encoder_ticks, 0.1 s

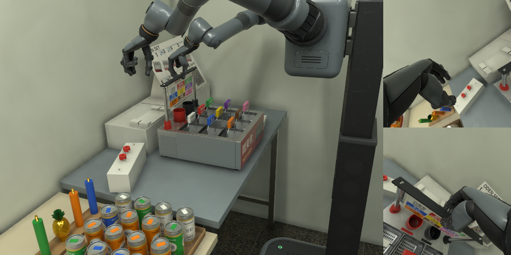R joints 67 51 -76 112 40 -78 84, 596 -67 316, -1 -5 -100, 100 -5 -1, 16, tips 16 30 123, 25 63 125, 6 63 124, -13 42 57. L joints 117 81 -124 122 66 -44 75, 602 223 413, 0 0 -100, -100 0 0, 44, tips 17 -17 123, 26 -77 124, 6 -77 124, -13 -40 67. Torso joints 785. Base. Camera -81 1285 741, 39 -83 -40, -91 -40 -5
2813,2631,1185,3328,2507,1161,2998,16,16,30,123,25,63,125,6,63,124,-13,42,57,3379,2974,637,3432,2793,1544,2897,44,17,-17,123,26,-77,124,6,-77,124,-13,-40,67,785,0,0,2048

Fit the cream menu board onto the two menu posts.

2808,2630,1182,3327,2501,1163,3001,1,20,56,114,24,50,120,6,52,120,-13,41,57,3379,2974,637,3432,2793,1544,2897,44,17,-17,123,26,-77,124,6,-77,124,-13,-40,67,785,0,0,2048
